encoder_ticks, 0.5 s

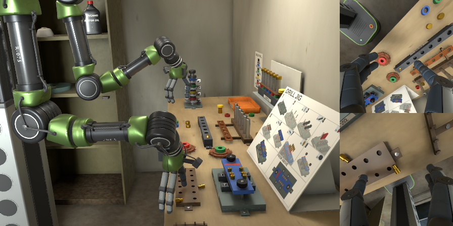R joints 12 -8 101 39 -85 101, 432 -228 39, 0 -1 -100, -42 -91 0, 126, tips 0 -74 146, 12 72 147, -12 72 147. L joints 5 -1 121 -21 -86 -151, 482 297 201, 0 0 -100, 77 64 0, 78, tips 0 48 146, 12 -47 147, -12 -47 147. Torso joints 766. Base. Camera 410 -1038 531, 2 96 -29, 100 -3 -4
2188,1956,3201,2490,1086,3202,126,0,-74,146,12,72,147,-12,72,147,2107,2038,3430,1805,1070,335,78,0,48,146,12,-47,147,-12,-47,147,766,0,0,2048

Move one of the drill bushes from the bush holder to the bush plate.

2172,2018,3168,2477,932,3152,102,0,-58,145,12,58,147,-12,58,147,2107,2039,3429,1805,1070,336,79,0,48,146,12,-47,147,-12,-47,147,766,0,0,2048
